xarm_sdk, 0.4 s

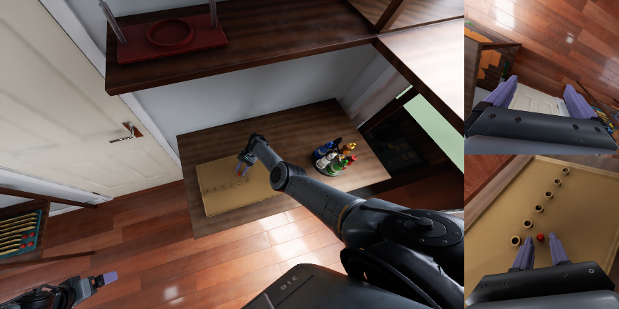R 450 -232 25, -30 63 -72, 90 43 0, 33. L 301 438 252, 0 0 -100, 0 100 0, 94. Base. Head -31 66. Camera 211 -31 942, 35 -22 -91, -52 -85 0
right.set_servo_cartesian([449.8, -232.0, 24.5, 180.0, -44.0, 115.3])
right.set_gripper_position(296)
left.set_servo_cartesian([300.9, 437.6, 251.5, -180.0, 0.0, 180.0])
left.set_gripper_position(850)
base.move(0.0, 0.0, 0.0)
head.move(-31.4, 65.6)

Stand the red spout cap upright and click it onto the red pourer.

right.set_servo_cartesian([448.1, -229.1, 24.3, 180.2, -35.3, 115.1])
left.set_servo_cartesian([301.2, 437.6, 251.9, -180.0, 0.0, 180.0])
head.move(-31.3, 65.6)
